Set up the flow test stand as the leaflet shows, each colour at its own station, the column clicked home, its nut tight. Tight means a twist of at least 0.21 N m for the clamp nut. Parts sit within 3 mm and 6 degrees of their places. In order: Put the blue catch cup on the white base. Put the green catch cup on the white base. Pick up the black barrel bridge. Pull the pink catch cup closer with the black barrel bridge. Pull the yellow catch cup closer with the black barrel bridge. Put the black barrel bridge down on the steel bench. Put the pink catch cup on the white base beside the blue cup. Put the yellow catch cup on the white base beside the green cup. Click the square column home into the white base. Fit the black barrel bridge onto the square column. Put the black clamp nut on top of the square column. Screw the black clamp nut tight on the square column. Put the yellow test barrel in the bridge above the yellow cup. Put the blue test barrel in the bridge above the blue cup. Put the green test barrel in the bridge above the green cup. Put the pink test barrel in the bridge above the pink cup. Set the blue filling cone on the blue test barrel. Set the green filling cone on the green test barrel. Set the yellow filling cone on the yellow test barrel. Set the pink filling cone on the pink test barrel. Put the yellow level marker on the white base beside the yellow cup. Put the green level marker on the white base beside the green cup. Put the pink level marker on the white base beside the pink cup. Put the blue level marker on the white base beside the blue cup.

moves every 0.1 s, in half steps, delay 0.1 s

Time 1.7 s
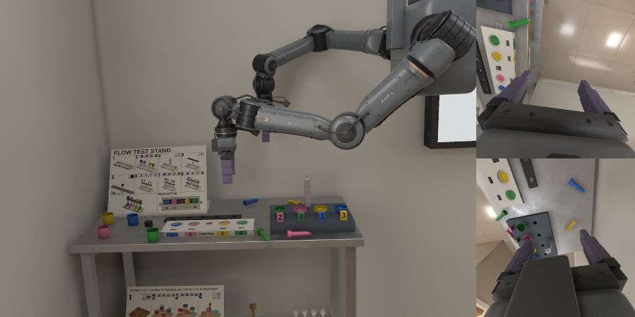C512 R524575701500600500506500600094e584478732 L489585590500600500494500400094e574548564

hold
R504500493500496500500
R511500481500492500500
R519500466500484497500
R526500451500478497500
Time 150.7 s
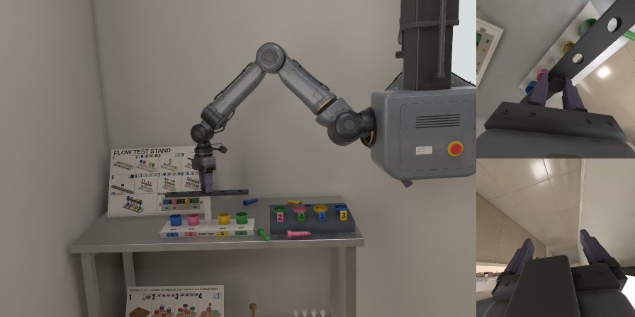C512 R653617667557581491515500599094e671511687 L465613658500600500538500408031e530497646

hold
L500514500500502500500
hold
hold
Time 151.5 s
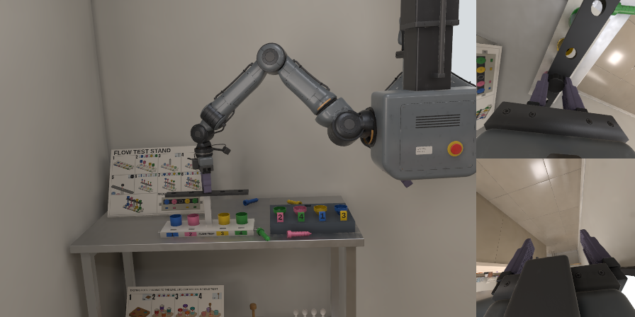C512 R653617667557581491515500599094e671511687 L465613658500600500516500401031e530497648

L500512500500520500500
hold
hold
L500512500500520500500
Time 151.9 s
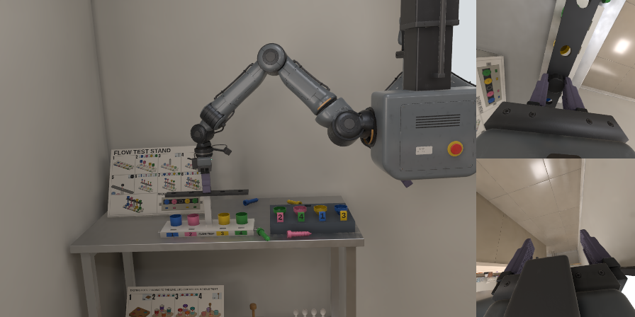C512 R653617667557581491515500599094e671511687 L465613658500600500505500400031e530497649

L500512500500536500500
L500512500499526502500
hold
hold
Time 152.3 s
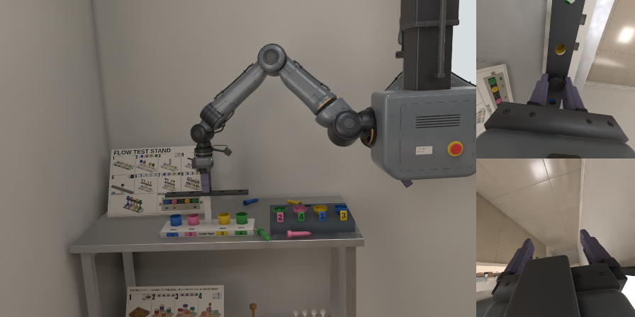C512 R653617667557581491515500599094e671511687 L465613658500600500489500401031e531498651

L500512500500510500500
L500512500500516500500
L500512500500512500500
hold
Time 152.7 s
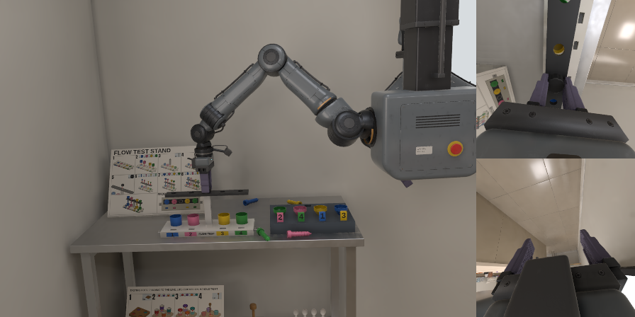C512 R653617667557581491515500599094e671511687 L465613658500600500483500401031e531498652

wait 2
L500512500500500500512
L500506500
L500502500
hold
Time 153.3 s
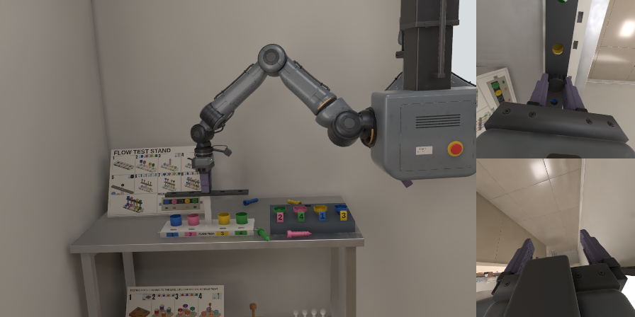C512 R653617667557581491515500599094e671511687 L465613658500600500482500402031e531498652

L500500500
hold
hold
hold
